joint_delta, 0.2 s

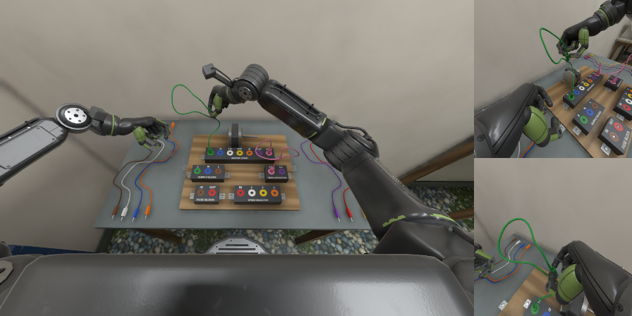R joints 65 14 -60 90 49 -67 64, 542 98 198, -11 51 -85, 98 20 -1, 2, tips 18 34 106, 18 58 108, 6 45 62, -10 43 56, -22 42 51. L joints 49 74 -56 103 115 -50 -2, 441 250 151, -25 -54 -81, -91 42 0, 12, tips 17 -28 106, 18 -66 108, 6 -44 74, -10 -40 66, -21 -39 59. Torso joints 425. Base. Head 0 56. Camera 94 3 582, 56 0 -83, 0 -100 0

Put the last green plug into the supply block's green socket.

R444491504570454519575498t501512493i502488493m500500499r500500500l501500500 L500500500500500500500501t500500501i500501500m500500500r500500500l501500499 B500500500 E500499
